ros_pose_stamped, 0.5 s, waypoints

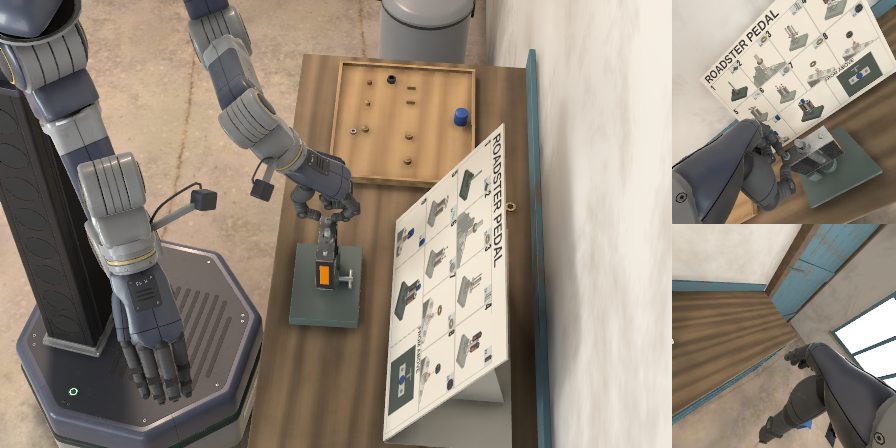R 342 -501 311, 0 0 -100, 58 -82 -1, 96, tips 15 -12 123, 21 106 124, 4 106 125, -13 107 122, -28 104 102. L 445 -113 135, 0 0 -100, -98 -19 0, 6, tips 17 -32 106, 18 -62 108, 6 -44 74, -10 -40 66, -21 -39 59. Base. Camera 715 -1166 1524, -14 60 -79, 97 25 1
right_pose: {position: {x: 0.3417, y: -0.5010, z: 0.3113}, orientation: {x: -0.953, y: -0.302, z: 0.001, w: 0.002}}
right_gripper: {position: 0.0960}
right_thumb: {thumb_x: 0.0150, thumb_y: -0.0120, thumb_z: 0.1231}
right_index: {index_x: 0.0211, index_y: 0.1056, index_z: 0.1242}
right_middle: {middle_x: 0.0040, middle_y: 0.1062, middle_z: 0.1253}
right_ring: {ring_x: -0.0125, ring_y: 0.1067, ring_z: 0.1216}
right_little: {little_x: -0.0281, little_y: 0.1044, little_z: 0.1022}
left_pose: {position: {x: 0.4447, y: -0.1126, z: 0.1353}, orientation: {x: -0.772, y: 0.636, z: 0.000, w: 0.001}}
left_gripper: {position: 0.0057}
left_thumb: {thumb_x: 0.0172, thumb_y: -0.0321, thumb_z: 0.1059}
left_index: {index_x: 0.0179, index_y: -0.0618, index_z: 0.1080}
left_middle: {middle_x: 0.0064, middle_y: -0.0437, middle_z: 0.0742}
left_ring: {ring_x: -0.0099, ring_y: -0.0401, ring_z: 0.0657}
left_little: {little_x: -0.0213, little_y: -0.0392, little_z: 0.0591}
base: {forward: 0.0000, left: 0.0000, turn_left: 0.000}

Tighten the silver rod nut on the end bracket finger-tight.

right_pose: {position: {x: 0.3411, y: -0.5003, z: 0.3120}, orientation: {x: -0.953, y: -0.302, z: 0.001, w: 0.002}}
left_pose: {position: {x: 0.4384, y: -0.1204, z: 0.1353}, orientation: {x: -0.772, y: 0.636, z: 0.002, w: 0.000}}
left_gripper: {position: 0.0065}
left_index: {index_x: 0.0179, index_y: -0.0615, index_z: 0.1079}
left_middle: {middle_x: 0.0064, middle_y: -0.0438, middle_z: 0.0744}
left_ring: {ring_x: -0.0099, ring_y: -0.0400, ring_z: 0.0658}
left_little: {little_x: -0.0210, little_y: -0.0393, little_z: 0.0591}
base: {forward: 0.0006, left: -0.0003, turn_left: 0.000}
